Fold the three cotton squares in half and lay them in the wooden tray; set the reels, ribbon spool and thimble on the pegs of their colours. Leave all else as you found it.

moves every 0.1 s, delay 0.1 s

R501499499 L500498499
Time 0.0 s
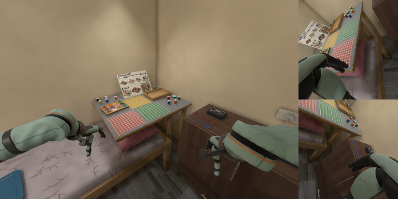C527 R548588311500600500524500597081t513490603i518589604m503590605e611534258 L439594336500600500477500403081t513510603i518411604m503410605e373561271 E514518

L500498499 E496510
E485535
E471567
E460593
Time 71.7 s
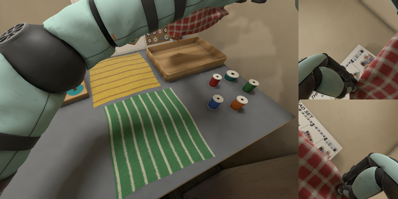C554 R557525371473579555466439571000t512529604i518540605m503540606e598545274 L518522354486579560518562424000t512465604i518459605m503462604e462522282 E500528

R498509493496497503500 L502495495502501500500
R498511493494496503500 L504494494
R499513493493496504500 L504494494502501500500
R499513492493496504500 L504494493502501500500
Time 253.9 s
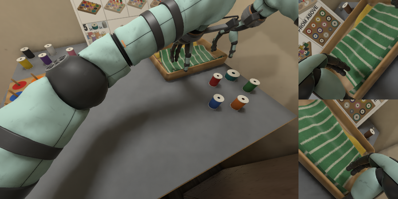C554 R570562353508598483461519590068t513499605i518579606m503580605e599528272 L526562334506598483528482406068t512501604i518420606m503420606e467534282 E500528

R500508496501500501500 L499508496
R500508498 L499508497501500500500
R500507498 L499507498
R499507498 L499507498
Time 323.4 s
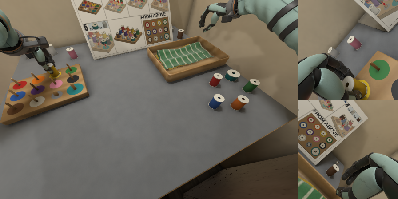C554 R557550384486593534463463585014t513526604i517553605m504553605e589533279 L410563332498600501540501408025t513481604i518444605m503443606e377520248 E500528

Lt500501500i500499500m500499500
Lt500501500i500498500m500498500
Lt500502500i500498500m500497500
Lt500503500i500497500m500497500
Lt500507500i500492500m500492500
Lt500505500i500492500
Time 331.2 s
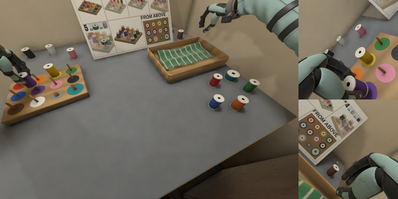C554 R557550384486593534463463585014t513526604i517553605m504553605e589533280 L403558313499600500540500408023t513480605i518445605m503445605e370519230 E500528

L500503499
L500503498
L501503498
L501503499
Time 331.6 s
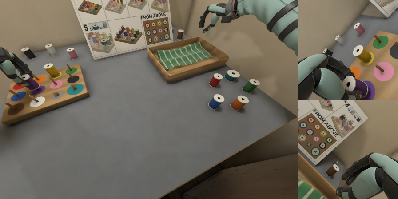C554 R557550384486593534463463585014t513526604i517553605m504553605e589533279 L403560313499600500540500408023t513480605i518445605m503445605e370519229 E500528

L500503499
L500503499
L501503499
L501503499
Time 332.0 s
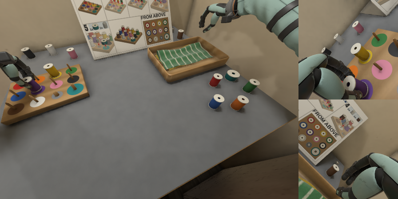C554 R557550384486593534463463585014t513526604i517553605m504553605e589533279 L403562313499600500540500408023t513480605i518445605m503445605e370520229 E500528

L501502499
hold
hold
hold
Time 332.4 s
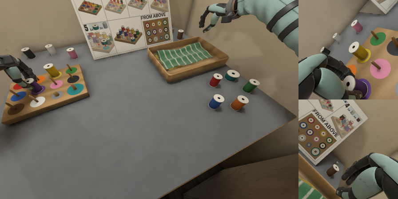C554 R557551384486593534463463585014t513526604i517553605m504553605e589533280 L403564313499600500540500408023t513480605i518445605m503445605e370520230 E500528

Lt501489497i499507498m500504498
L500499499t500496499i500502499m500501499
Lt500501500i500499500m500499500
Lt500501500i500499500m500499500
Lt500502500i500498500m500498500
Lt500502500i500498500m500497500
Lt500505500i500494500m500493500
Lt500507500i500491500m500491500
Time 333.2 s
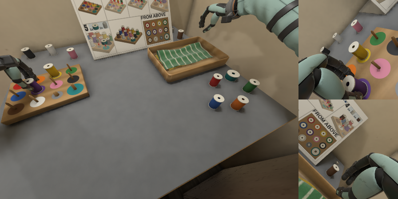C554 R557551384486593534463463585014t513526604i517553605m504553605e589533280 L403564313499600500540500408029t513483604i518441605m503442605e370520230 E500528

Lt500505500
Lt500502500
hold
hold
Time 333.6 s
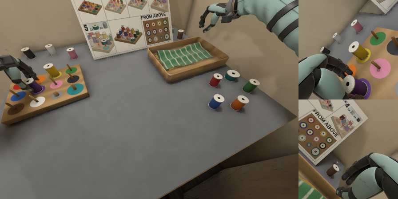C554 R557550384486593534463463585014t513526604i517553605m504553605e589533280 L403564313499600500540500408042t513488604i518433605m503433605e370520230 E500528

Li499500500
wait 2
L501487500
L501475502
L501475512
L502481524500500499500
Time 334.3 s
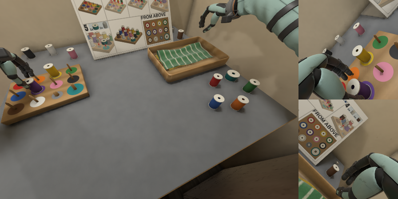C554 R557550384486593534463463585014t513526604i517553605m504553605e589533280 L404557315499600500540500408042t513488604i517433605m503433605e371519232 E500528

L504489536e513498534
L505495544e517497538
L506497546501500500500
L507498545
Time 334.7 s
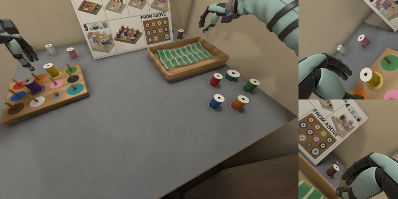C554 R557550384486593534463463585014t513526604i517553605m504553605e589533279 L405553331501600499540499408042t513488604i517433605m503433605e377518247 E500528

L507500544
L507500543
L507500542
L507502541
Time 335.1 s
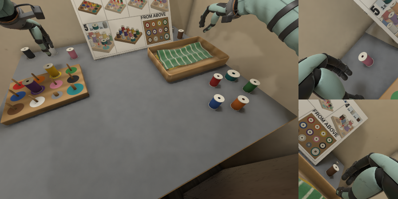C554 R557550384486593534463463585014t513526604i517553605m504553605e589533279 L408554349501600498540498408042t513488604i517433605m503433605e385519259 E500528

L506509539
L505517534
L503523522
L501525509
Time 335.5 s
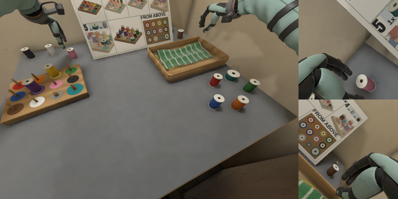C554 R557550384486593534463463585014t513526604i517553605m504553605e589533279 L410559367501600498540498408042t513488604i517433605m503433605e400525274 E500528

L500521502
L500516499
L501508498
L500502498
